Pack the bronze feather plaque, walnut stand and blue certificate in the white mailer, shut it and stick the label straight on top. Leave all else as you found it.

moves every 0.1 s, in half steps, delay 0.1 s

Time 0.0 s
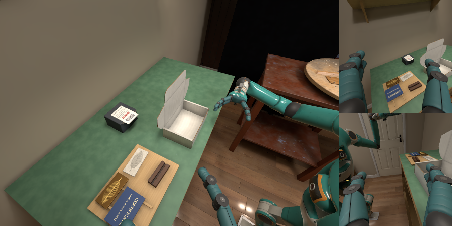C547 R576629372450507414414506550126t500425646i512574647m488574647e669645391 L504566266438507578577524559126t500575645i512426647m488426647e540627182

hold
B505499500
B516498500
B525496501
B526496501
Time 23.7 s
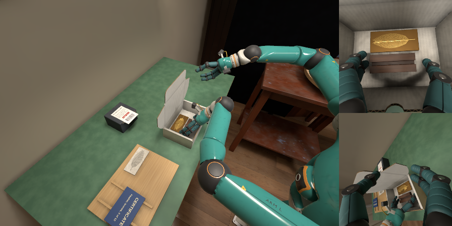C547 R544608419415552510550574544067t500457646i512541646m488541646e668582412 L530655375452584525555506583121t500569645i512431646m488432647e533607290

L502486499
L505470497
L509444495
L510422488t500505500i500496500m500496500
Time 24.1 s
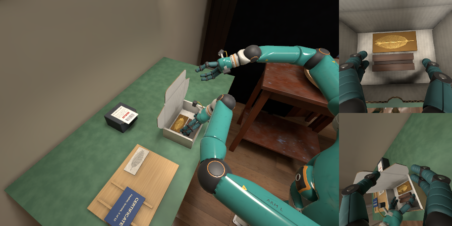C547 R544608419415552510550574544067t500457646i512541646m488541646e668582412 L531652375452584525555506583120t500569645i512432646m488432647e533606290

L501414470502500504500t500506500i500494500m500494500
L484424450504500507500e467472461
L460454430506500508500
L442484417508498512500
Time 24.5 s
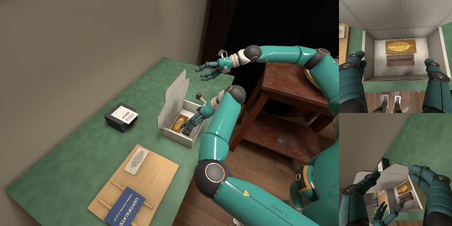C547 R544608419415552510550574544067t500457646i512541646m488541646e668582412 L529633367449581528555506583126t500575645i512425646m488426647e529598285

L437498411507498514500
L437502411506500513500
L436504413506500513500
L436504413507500514500
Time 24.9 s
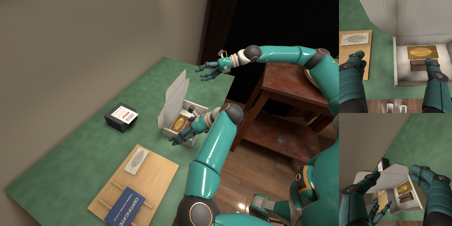C547 R544608419415552510550574544067t500457646i512541646m488541646e668582412 L517633350442575531554506584126t500575645i512425646m488426647e518598265

L438504413506498513500
L438506413505498511500
L438510413505500511500
L438512413505500509500
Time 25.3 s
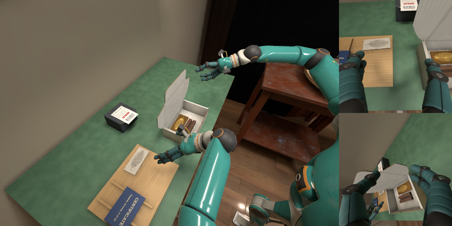C547 R544608419415552510550574544067t500457646i512541646m488541646e668582412 L502634329435567535553507585126t500575645i512425646m488426647e513599241

L438514413503500505500
L438518413502500504500
L441522413502500504500
L441524413
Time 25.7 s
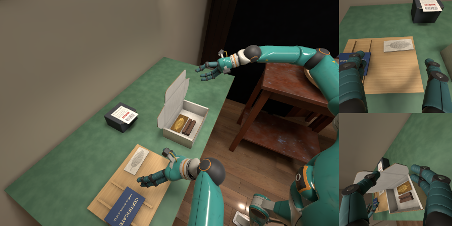C547 R544608419415552510550574544067t500457646i512541646m488541646e668582412 L488637309432564537553507585126t500575645i512425646m488426647e515597217

L441524413e535466418
L441524413
L445524418
L450522427
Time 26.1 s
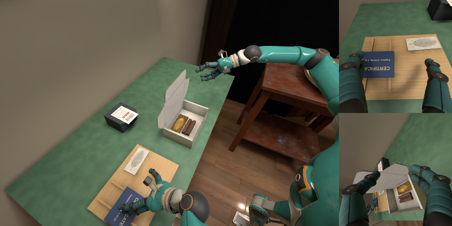C547 R544609419415552510551574544067t500457646i512541646m488541646e668582412 L477642293432563537553507585126t500575645i512425646m488426647e522591198

L464516446
L479508468
L490504485
hold
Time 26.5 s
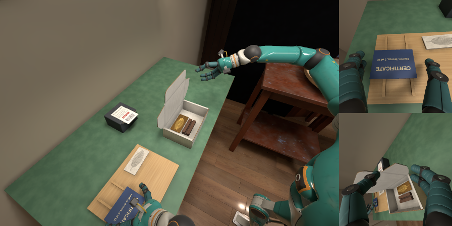C547 R544608419415552510550574544067t500457646i512541646m488541646e668582412 L469646281432563537553507585126t500575645i512425646m488426647e528587190

hold
hold
L496506500
L489514501
L487528500
